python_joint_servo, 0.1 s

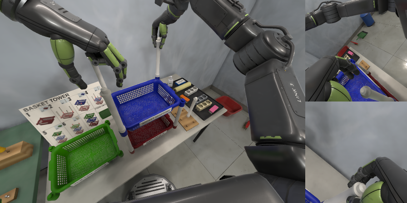R joints 109 26 -79 57 91 -76 6, 641 -139 514, 2 4 -100, 88 47 4, 12, tips 15 30 124, 25 57 126, 6 57 125, -10 43 56, -22 42 51. L joints 102 35 -49 109 121 -94 1, 312 69 552, 0 1 -100, -4 100 1, 65, tips 15 -7 124, 24 -87 125, 6 -87 125, -10 -40 66, -22 -39 59. Torso joints 465. Base. Head -10 47. Camera 103 -14 693, 67 -12 -73, -17 -98 0
right.servo_j([1.895, 0.452, -1.374, 1.003, 1.592, -1.327, 0.110])
right.gripper.move(0.012)
right.move_thumb(0.015, 0.030, 0.124)
right.move_index(0.025, 0.057, 0.126)
right.move_middle(0.006, 0.057, 0.125)
right.move_ring(-0.010, 0.043, 0.056)
right.move_little(-0.022, 0.042, 0.051)
left.servo_j([1.786, 0.615, -0.849, 1.896, 2.108, -1.632, 0.018])
left.gripper.move(0.065)
left.move_thumb(0.015, -0.007, 0.124)
left.move_index(0.024, -0.087, 0.125)
left.move_middle(0.006, -0.087, 0.125)
left.move_ring(-0.010, -0.040, 0.066)
left.move_little(-0.022, -0.039, 0.059)
torso.move(0.465)
base.move(0.000, 0.000, 0.000)
head.move(-0.175, 0.820)

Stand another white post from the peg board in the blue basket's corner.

right.servo_j([1.880, 0.461, -1.375, 1.023, 1.585, -1.315, 0.119])
right.gripper.move(0.000)
right.move_thumb(0.018, 0.052, 0.117)
right.move_index(0.022, 0.045, 0.121)
right.move_middle(0.005, 0.047, 0.120)
right.move_little(-0.021, 0.041, 0.052)
left.move_index(0.025, -0.087, 0.125)
left.move_little(-0.021, -0.039, 0.059)
